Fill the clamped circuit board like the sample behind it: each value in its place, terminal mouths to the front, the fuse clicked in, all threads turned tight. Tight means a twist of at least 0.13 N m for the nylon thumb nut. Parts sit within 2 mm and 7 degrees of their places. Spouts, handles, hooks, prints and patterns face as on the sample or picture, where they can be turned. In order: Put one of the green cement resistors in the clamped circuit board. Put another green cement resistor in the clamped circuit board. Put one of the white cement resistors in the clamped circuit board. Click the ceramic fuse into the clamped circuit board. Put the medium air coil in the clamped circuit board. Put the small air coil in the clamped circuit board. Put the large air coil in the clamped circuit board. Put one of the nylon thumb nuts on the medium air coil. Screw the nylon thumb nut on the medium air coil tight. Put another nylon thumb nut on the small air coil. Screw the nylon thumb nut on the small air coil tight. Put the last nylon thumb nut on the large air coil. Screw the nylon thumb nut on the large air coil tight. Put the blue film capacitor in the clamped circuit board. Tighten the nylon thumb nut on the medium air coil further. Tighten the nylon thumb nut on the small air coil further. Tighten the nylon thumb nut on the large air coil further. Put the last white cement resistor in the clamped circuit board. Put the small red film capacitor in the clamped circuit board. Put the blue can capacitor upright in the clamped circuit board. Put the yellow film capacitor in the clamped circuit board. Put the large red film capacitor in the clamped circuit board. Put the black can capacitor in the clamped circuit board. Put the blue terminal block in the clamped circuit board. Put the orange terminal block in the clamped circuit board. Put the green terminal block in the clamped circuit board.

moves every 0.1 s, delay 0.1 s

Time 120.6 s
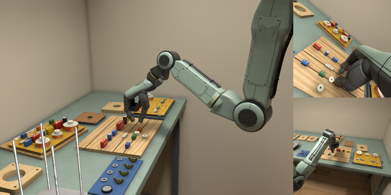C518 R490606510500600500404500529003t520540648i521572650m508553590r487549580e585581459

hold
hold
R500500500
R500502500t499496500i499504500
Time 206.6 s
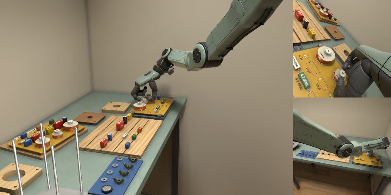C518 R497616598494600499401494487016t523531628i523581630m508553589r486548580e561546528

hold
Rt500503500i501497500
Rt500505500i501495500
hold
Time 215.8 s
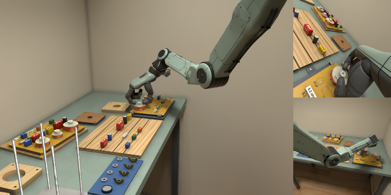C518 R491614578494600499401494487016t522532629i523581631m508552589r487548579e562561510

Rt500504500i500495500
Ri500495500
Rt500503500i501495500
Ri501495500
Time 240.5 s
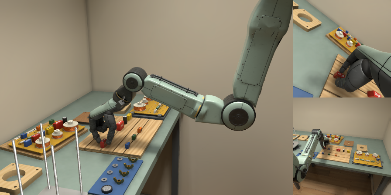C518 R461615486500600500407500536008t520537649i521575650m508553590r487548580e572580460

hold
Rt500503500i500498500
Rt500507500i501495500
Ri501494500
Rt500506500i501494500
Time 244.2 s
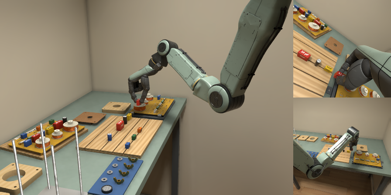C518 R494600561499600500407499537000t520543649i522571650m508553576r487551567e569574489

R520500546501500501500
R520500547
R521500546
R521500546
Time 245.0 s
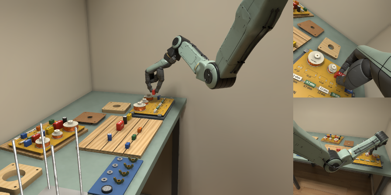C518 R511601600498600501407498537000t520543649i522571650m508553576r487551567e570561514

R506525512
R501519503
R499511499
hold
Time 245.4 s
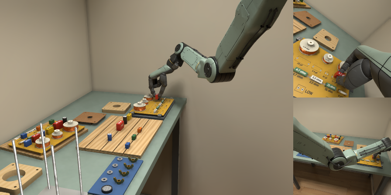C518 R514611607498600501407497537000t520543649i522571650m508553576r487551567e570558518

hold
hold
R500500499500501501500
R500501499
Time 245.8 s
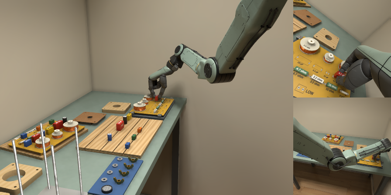C518 R514611607498600501407497537000t520543649i522571650m508553576r487551567e570558518

R500503499
R500505500
hold
hold
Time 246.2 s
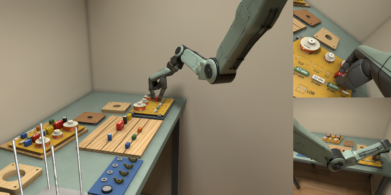C518 R514613607497600501408497538000t520543649i522571650m508553576r487551567e571559517

Rt502510497m500501500r500501500
hold
hold
R499502500
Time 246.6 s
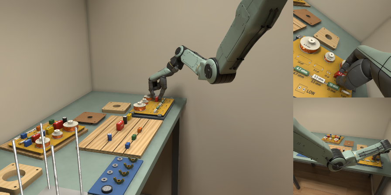C518 R514613607497600501408497538001t520543649i522571650m508554576r487552567e571559517

hold
R500501499
hold
hold
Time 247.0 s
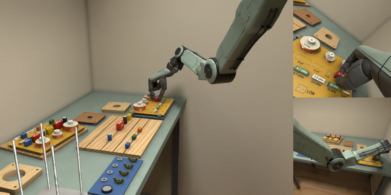C518 R514613607497600501408496538001t520543649i522570650m508554576r487552567e571559517

R500501500
hold
Rt501505499i500495499
Rt499500500i500499500
Rt500499500i500501500
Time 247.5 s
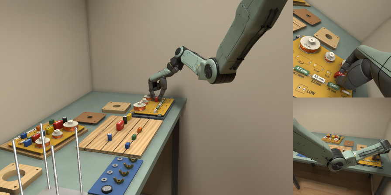C518 R514613607497600501408496538002t519541649i522572651m508554576r487552567e571559517

hold
Rt500499500i500501500
Ri500501500
Rt501496500i500504500
hold
Rt500497500i499502500m500500502r500499503
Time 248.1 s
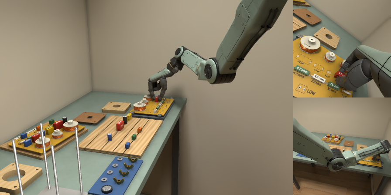C518 R514613607497600501408497538006t520539649i522574651m508554576r487552567e571559517

Rm500498508r500497507
Rr500497507
Rr500499505
Rm500500503
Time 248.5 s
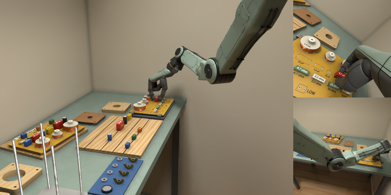C518 R514613607497600501408497538007t520537649i521576651m508552582r487549574e571559517

hold
hold
R500491499
R498482497500499499500
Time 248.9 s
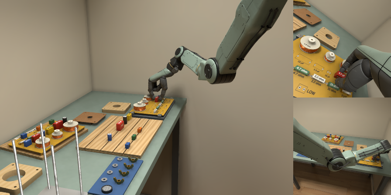C518 R514612607497600501408497538008t520537649i521576651m508552585r487549576e571559517

R493477487m500500502r500499502
R488477474500499500500m500500503r500499503
R483486461
R479495453499499500500m500500502r500500502
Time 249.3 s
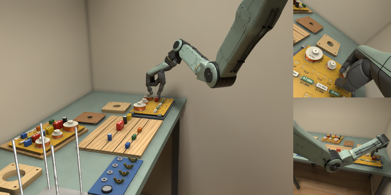C518 R509603596497600502407497537008t520537649i521576651m508552588r487548578e570564510

R477500450499498499500m500500502
R477501451r500500501
R477501450
R478500451499499500500
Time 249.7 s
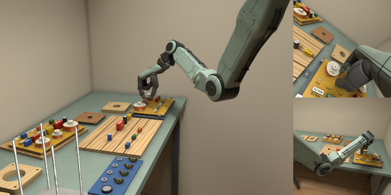C518 R499603574498600502406498535007t520537649i521576651m508552590r487548579e569572494

R478500451
R477500451499498500500
R477500451
R477500451499499500500
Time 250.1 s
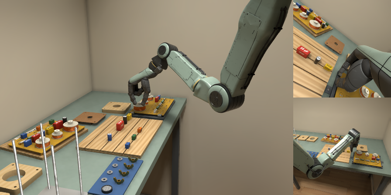C518 R491603555498600501406498533007t520537649i521576651m508552590r487548579e569575485

R478500451499499500500
R478500452499498500500
R477500452
R477500451499499500500
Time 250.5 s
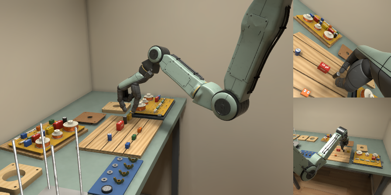C518 R481603533499600501405499532007t520537649i521576651m508552590r487548579e570578474

R478501451499499500500
R478500452500498500500
R479500455
R481500459499499500500
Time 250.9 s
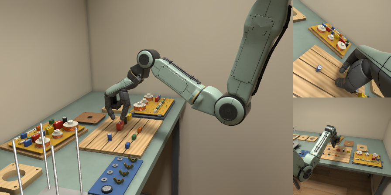C518 R470603509499600501405499530007t520537649i521576651m508552590r487548579e570579466

R486502469499499500500
R491504480499499500500
R496504491499499500500
R499501498
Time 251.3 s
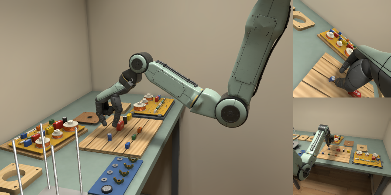C518 R465604499500600500404500529007t520537649i521576651m508552590r487548579e569579464

hold
hold
R500504499
R500509498t500499500i500501500
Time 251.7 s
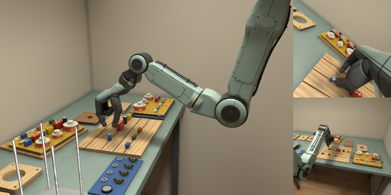C518 R465605499500600500404500529007t520537649i521576651m508552590r487548579e570579464

R499514498
R499516498
R500515498
R501514499
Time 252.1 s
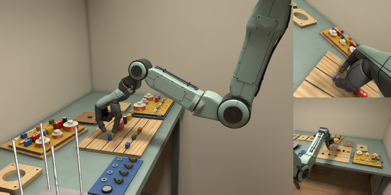C518 R465611498500600500404500529009t519536649i521576651m508552590r487548579e571579463

R501511500
R500507501
hold
hold
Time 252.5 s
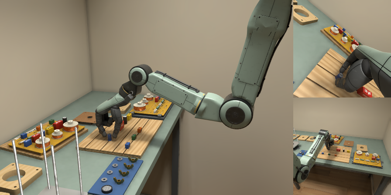C518 R465615498500600500404500529009t519536649i521576651m508552590r487548579e572580463

hold
Rt500505500i501494500
Rt500506500i501493500
Rt500506500i501492500
Rt500502499i500497499
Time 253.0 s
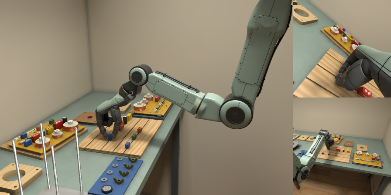C518 R465615498500600500404500529003t520540649i521572651m508552590r487548579e572580463

Rt501505498i501493498m500500499r500500499
Rt501509497i502490496m500500496r500500497
Rt501512497i502489496r500500496
Rm500500496
Rm500500496r500500497
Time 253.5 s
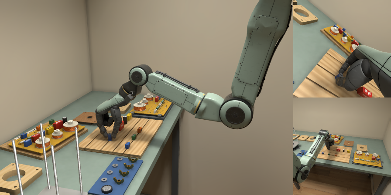C518 R465615498500600500404500529002t520540649i522570650m508552586r487548576e572580463

Rm500500496r500500497
Rt501510497m500500496r500500497
Rm500500496r500501497
Rm500500496r500501497
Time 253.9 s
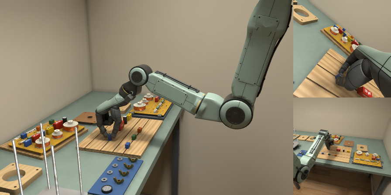C518 R465615498500600500404500529001t520541649i522570650m508553581r487548573e572580463

hold
Rm500501497r500501497
R500496500
R500488500
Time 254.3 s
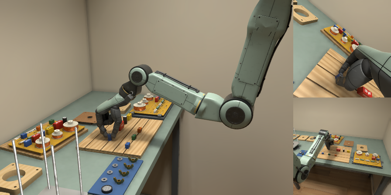C518 R465615498500600500404500529002t520541649i522570650m508553577r487550569e572580463

R501477501m500501499r500502499
R502467504
R507468515
R514477531
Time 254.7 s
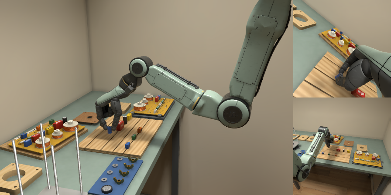C518 R466603500499600500404499529002t520541649i522570650m508554576r487552568e569579465

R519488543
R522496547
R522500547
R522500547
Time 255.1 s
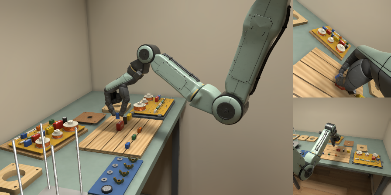C518 R473599516499600500404499529002t520541649i522570650m508554576r487552568e569578469

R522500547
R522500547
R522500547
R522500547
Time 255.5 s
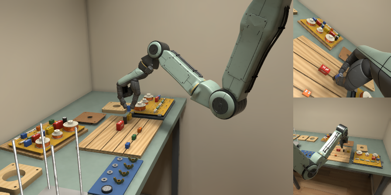C518 R483599537499600499404499528002t520541649i522570650m508554576r487552568e568577477

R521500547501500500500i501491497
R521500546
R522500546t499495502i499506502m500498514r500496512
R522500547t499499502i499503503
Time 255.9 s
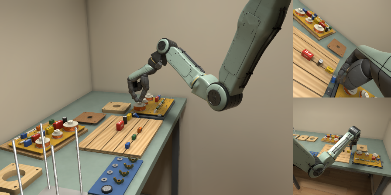C518 R494599560499600500404499528000t520547647i523563648m508554576r487552568e568573491

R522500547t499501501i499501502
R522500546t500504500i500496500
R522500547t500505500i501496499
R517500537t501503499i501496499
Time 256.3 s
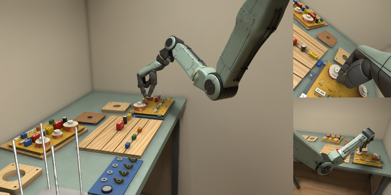C518 R502599579499600500404499528000t519547648i522565650m508552589r487548579e568568501

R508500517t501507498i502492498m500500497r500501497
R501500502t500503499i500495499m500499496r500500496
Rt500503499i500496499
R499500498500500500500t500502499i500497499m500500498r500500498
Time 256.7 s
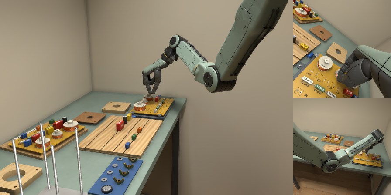C518 R507599589499600500404499528000t519548649i522563650m508552586r487548576e568565508

R496501495501500500500t500495500i499505500m500501500r500500501
R491502489t500485500i498518501m500501503r500500503
R486502481502500500500t500480500i497524500m500500504r500500504
R482503475502500500500i498517499
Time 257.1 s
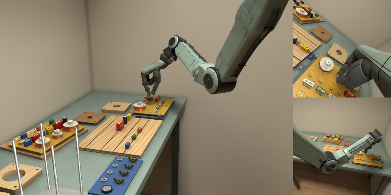C518 R504600585499600501404499528005t519539649i521573651m508552587r487548578e568567504

R478504469502500500500
R475504467502500499500
R474505466502500499500
R475506467502500500500
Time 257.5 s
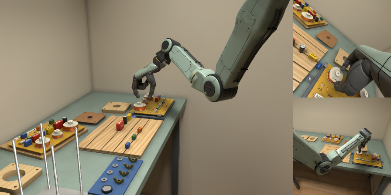C518 R494601572500600505404499529023t519527648i520585650m508552589r487548579e566571494

R479509472502500500500
R484511479502500500500
R491513487502500500500
R497512495
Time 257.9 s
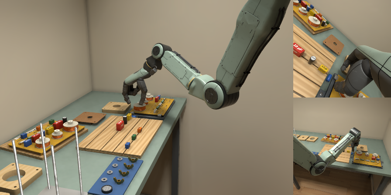C518 R486606561501600508404498529023t519526648i520585650m508552589r487548579e566574486

R499506499
R500502499
hold
hold
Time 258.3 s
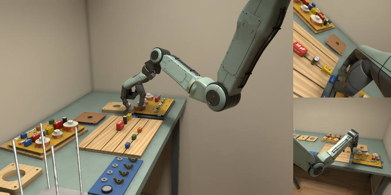C518 R485608560501600509404498529023t519526648i520585650m508552589r487548579e566574486

R500504501501502500500
R501510501501504500500
R501514500
R500516500
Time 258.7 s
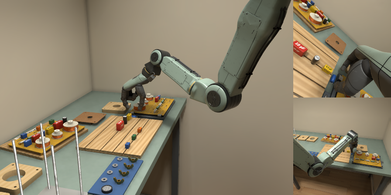C518 R486611560501600509405498532023t519526648i520585650m508552589r487548579e567575484

R499517500
R500517500
R500513499
R500509499
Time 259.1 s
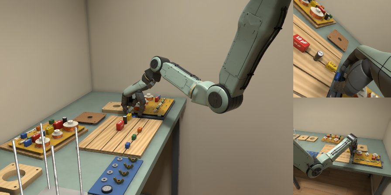C518 R485618560501600509405498532023t519526648i520585650m508552589r487548579e568575483

R500505500
R500503500
hold
hold
Rt500504500i500498500
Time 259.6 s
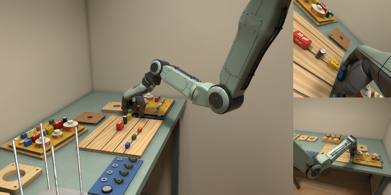C518 R485620560501600509405498532023t519526648i520585650m508552589r487548579e568575483

Rt500505500i500496500
hold
Rt500505500i500496500
Ri500496500
Rt500505500i500496500
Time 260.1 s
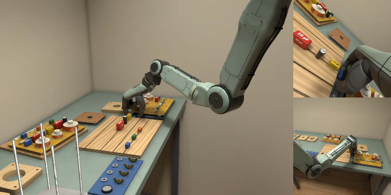C518 R485620560501600509405498532018t519530649i520582650m508552589r487548579e568575483

R500501500500500501500t501505500i501496500
Rt501502500i500499500
Rt501505499i501496499m500500499r500500499
Rt501507498i501494498m500500496r500500496
